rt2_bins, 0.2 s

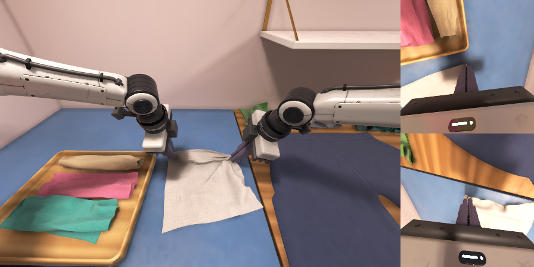R 560 -49 29, 32 34 -88, -93 -6 -36, 3. L 537 160 38, 36 -3 -93, 93 11 36, 2. Base. Head 8 36. Camera 157 12 407, 80 11 -59, 14 -99 0

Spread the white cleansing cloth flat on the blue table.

0 132 128 125 128 128 128 248 132 129 124 128 127 128 249 128 128 128 128 128
